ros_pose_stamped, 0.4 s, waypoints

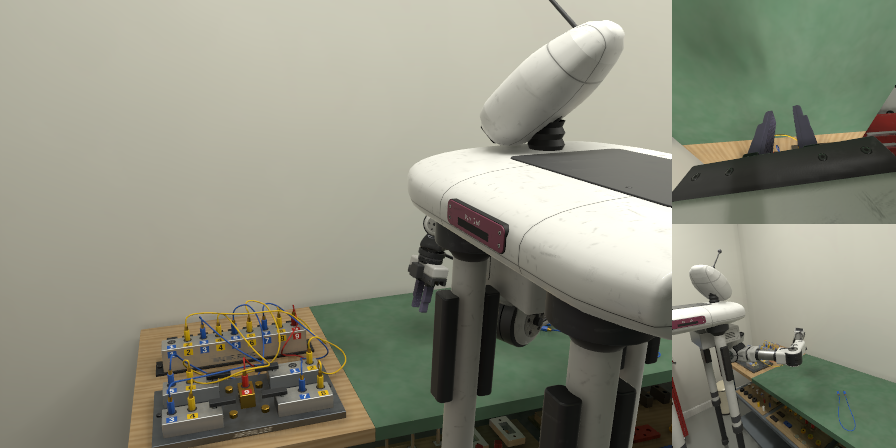R 692 -31 134, -3 22 -97, -99 -16 -1, 26. Base. Camera -578 532 774, 92 -25 -29, -27 -96 -2
pose: {position: {x: 0.6916, y: -0.0315, z: 0.1343}, orientation: {x: -0.757, y: 0.644, z: 0.084, w: 0.076}}
gripper: {position: 0.0256}
base: {forward: 0.0000, left: 0.0000, turn_left: 0.000}

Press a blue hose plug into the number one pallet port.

pose: {position: {x: 0.6715, y: -0.1770, z: 0.1187}, orientation: {x: -0.629, y: 0.745, z: 0.139, w: 0.170}}
